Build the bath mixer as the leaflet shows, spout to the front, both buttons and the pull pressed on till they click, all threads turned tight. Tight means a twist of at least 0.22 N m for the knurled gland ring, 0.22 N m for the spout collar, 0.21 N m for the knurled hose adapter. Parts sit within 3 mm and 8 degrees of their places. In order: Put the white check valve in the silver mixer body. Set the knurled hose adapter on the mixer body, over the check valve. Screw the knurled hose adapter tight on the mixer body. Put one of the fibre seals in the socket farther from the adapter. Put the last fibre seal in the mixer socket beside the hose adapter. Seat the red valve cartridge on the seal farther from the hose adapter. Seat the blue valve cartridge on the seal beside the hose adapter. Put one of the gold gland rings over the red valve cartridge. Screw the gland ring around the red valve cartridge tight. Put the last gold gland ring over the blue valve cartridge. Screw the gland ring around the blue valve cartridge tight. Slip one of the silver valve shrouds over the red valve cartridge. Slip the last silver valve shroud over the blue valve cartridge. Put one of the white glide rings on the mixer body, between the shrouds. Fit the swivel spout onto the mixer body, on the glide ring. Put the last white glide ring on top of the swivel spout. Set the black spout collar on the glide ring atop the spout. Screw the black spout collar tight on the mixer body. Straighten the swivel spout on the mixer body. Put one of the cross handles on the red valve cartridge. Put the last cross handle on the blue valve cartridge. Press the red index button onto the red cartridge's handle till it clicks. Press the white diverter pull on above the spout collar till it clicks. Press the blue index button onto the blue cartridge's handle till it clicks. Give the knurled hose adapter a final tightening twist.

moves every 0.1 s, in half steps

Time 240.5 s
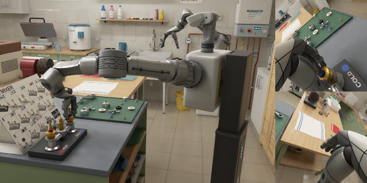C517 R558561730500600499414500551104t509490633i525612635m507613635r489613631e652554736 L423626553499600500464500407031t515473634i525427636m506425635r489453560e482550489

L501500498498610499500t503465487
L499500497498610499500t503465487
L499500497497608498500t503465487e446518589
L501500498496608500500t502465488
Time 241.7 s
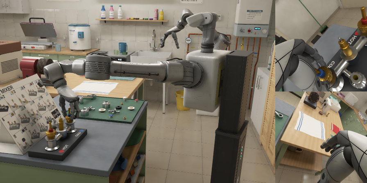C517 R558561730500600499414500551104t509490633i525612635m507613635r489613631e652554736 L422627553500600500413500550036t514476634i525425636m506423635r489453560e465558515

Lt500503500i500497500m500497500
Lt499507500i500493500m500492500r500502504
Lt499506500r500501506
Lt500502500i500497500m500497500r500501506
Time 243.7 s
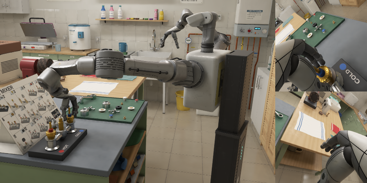C517 R558561730500600499414501551104t509490633i525612635m507613635r489613631e652554736 L422627553501600498471499404045t514480634i525418636m507419635r489457571e480550490

L503498499503402502500i500501500m500501500
L503498499501408503500t501497500i500505500m500504500
L503498499501416503500t501496500i500506500m500505500
L503498502503428502500t501496500i500506500m500505500
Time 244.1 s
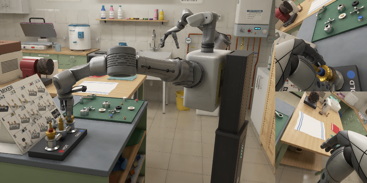C517 R558561730500600499414501551104t509490633i525612635m507613635r489613631e652554736 L422627553501600499535498406038t514477634i526423636m506422635r489457571e492546479

L505498503503454502500t501497501i500501500m501500500
L503498502501478503500t500497501m500499500
L503498499501492503500t500492499i500505499m500504499
Lt502480494i499513497m499512496r500500497
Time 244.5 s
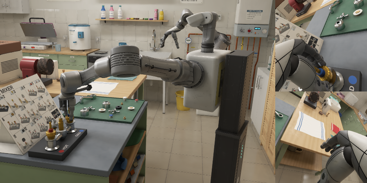C517 R558561730500600499414500551104t509490633i525612635m507613635r489613631e652554736 L422627553500600500550500413035t514475635i526424636m507423635r489457571e495545477

Lt503468489i498518495m499517494
L502498501500500500500t503466488i497518495m499517494r500500497
Lt503469490m500515495r500500497
Lt502475493i498513497m500512497r500500497
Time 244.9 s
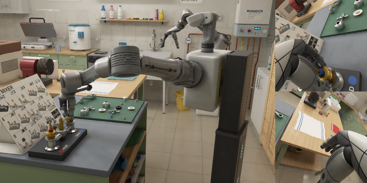C517 R558561730500600499414500551104t509490633i525612635m507613635r489613631e652554736 L423627553500600500550500413033t514475634i525427635m506425635r489457567e495545477

Lt502475493r500500497
L501500498500506500500t502475493r500499497
L502500497498532499500t502474493m500512496r500499497
L502500497498558499500t502473491r500499497
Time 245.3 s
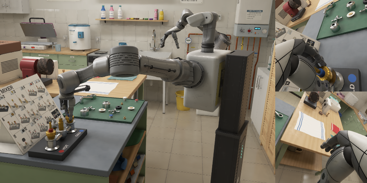C517 R558561730500600499414500551104t509490633i525612635m507613635r489613631e652554736 L422627553500600500541500409033t514475634i526426636m506425635r489456563e494545478

L502500497498574499500t502473492i498514496m500513495
L502500497500588500500t502470490i498516495m500515494r500499498
L502500497500602500500t503467489i498518495m500516494
L502500497498608499500t503465488m500517494r499498499
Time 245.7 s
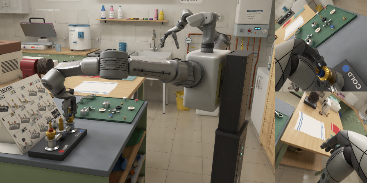C517 R558561730500600499414500551104t509490633i525612635m507613635r489613631e652554736 L422627553499600501469500405032t514475634i526427636m506425635r489454561e485550485

L501500498497610498500t503465487i497518494e430534581
L501500498497610498500t503465487
L499500497497604498500t503465487e444526585
L502500497498584499500t503465487m500516494e458510570
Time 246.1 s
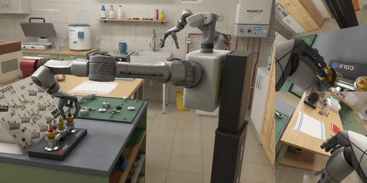C517 R558561730500600499414500551104t509490633i525612635m507613635r489613631e652554736 L422627553500600501412501453031t515474634i526427635m506426635r488453560e472556502

L502500497497564501500t503466488
L502500497495546501500t503466488
L503500495496532500500t503466488
L502500497497518501500t503466487
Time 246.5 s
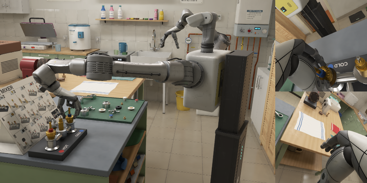C517 R558561730500600499414500551104t509490633i525612635m507613635r489613631e652554736 L422627553501600501402501482031t515474634i526427635m506427635r488453560e468557509

Lt502466487
Lt502466488
Lt502466488
L501500494500508500500t502466488
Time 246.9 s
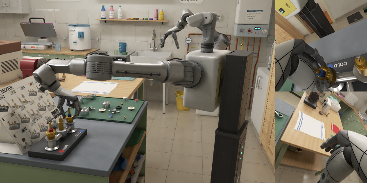C517 R558561730500600499414500551104t509490633i525612635m507613635r489613631e652554736 L422627553500600500401500483031t515474634i526427635m506427635r488453560e468557509

L501500494500536500500t502466488
L500500496499560502500t502466488e486504531
L500500496499554502500t502466488
L500500496497534501500t502467488i498519494
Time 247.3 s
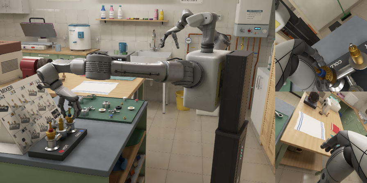C517 R558561730500600499414501551104t509490633i525612635m507613635r489613631e652554736 L422627553500600501401500516030t515473634i525426635m506427635r488453560e466558513

L501500494497516501500t502467488
Lt502467488
Lt501467488
Lt501467488
Lt501476493i498514496m500510496
Lt500493499i499504499m500503499
Lt500501500i500499500m500499500
hold
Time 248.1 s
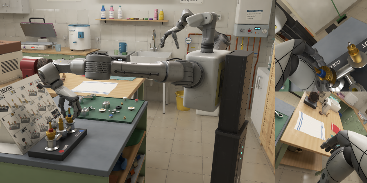C517 R558561730500600499414500551104t509490633i525612635m507613635r489613631e652554736 L422627553500600500402500520033t514475634i525426635m505426635r488453560e466558513

Li500499500m501499500
Lt500500499i500499500
Lt500502500i500497500m500497500
Lt499506500i500494500m500493500r500502504
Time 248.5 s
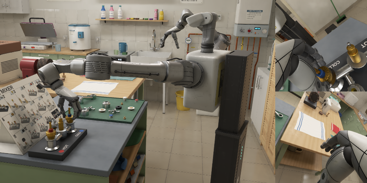C517 R558561730500600499414500551104t509490633i525612635m507613635r489613631e652554736 L422627552500600499402500521038t514477634i526423635m506423635r488453560e466558513

Li500495500m501492500r500501505
Lt500502500m501496500r501501506
Lm501500500r501501506
Lm500502500
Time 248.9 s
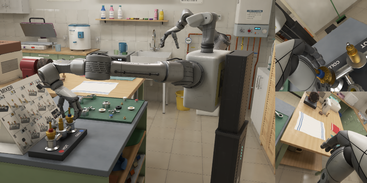C517 R558561730500600499414500551104t509490633i525612635m507613635r489613631e652554736 L422627552500600499402500521046t513481634i526419636m507418635r489455568e466558513

Lt500499500r500501504
Lr500501502
hold
L501498498502492501500
L503498499502460501500
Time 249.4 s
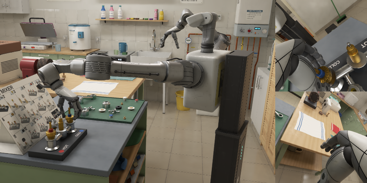C517 R558561730500600499414500551104t509490633i525612635m507613635r489613631e652554736 L422627552500600500402500518045t514480634i526419636m507419635r489456571e466558513

L504500498500430500500
L504500498500416500500e514492469
L504498498503412499500
L504498500503410499500
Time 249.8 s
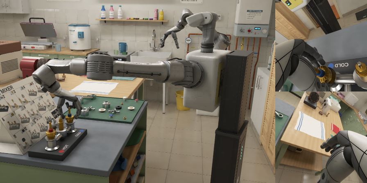C517 R558561730500600499414500551104t509490633i525612635m507613635r489613631e652554736 L422627552500600499407499462045t514480634i526419636m507419635r489456571e470556506

L504498500502410501500
L503498499502412501500e540478442
L503498499503418499500
L504498500503440499500
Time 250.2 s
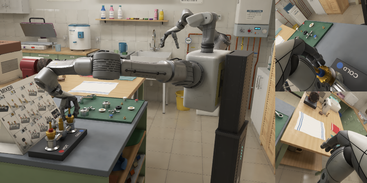C517 R558561730500600499414500551104t509490633i525612635m507613635r489613631e652554736 L422627553500600499449499414045t514480634i526419636m507419635r489457571e478552493

L503498499502466501500
L503498499502486501500
hold
hold
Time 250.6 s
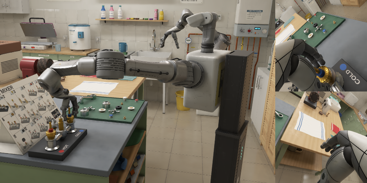C517 R558561730500600499414501551104t509490633i525612635m507613635r489613631e652554736 L423627553500600500462500407045t514480634i526419636m507419635r489457571e481551490

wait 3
L502498501
hold
hold
Li500501500
Lt500497500i500504500m500504500
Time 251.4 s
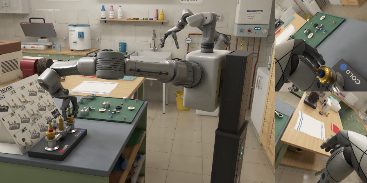C517 R558561730500600499414500551104t509490633i525612635m507613635r489613631e652554736 L423627553500600500462500407045t514480634i526419636m507419635r489457571e481551490

Lt501496500i500505500m500505500
L503498499i500505500m500505500
Lt501497500i500505500m500505500
Lt500501500i500505500m500505500
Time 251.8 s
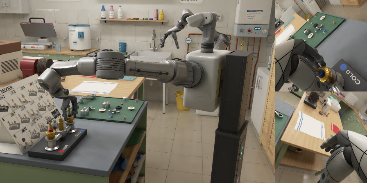C517 R558561730500600499414500551104t509490633i525612635m507613635r489613631e652554736 L423627553500600500462500407037t514477634i526424636m507424635r489457571e481551489

Li500506500m500499500
Lt501490499i499504499m500504499
Lt502474494i498511497m500511496r500500497
Lt503471492i498514495m500514495
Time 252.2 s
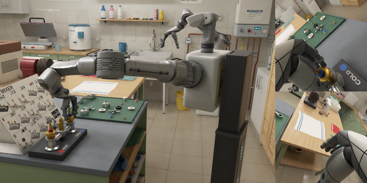C517 R558561730500600499414500551104t509490633i525612635m507613635r489613631e652554736 L423627553500600500462500407033t514475634i525427636m507425635r489457570e481551489

Lt502473492r500500497
Lt502471491i498516495m499515494r500500497
Lt502473491i498515495m499514494r500500497
Lt502471490m499515494r500500497
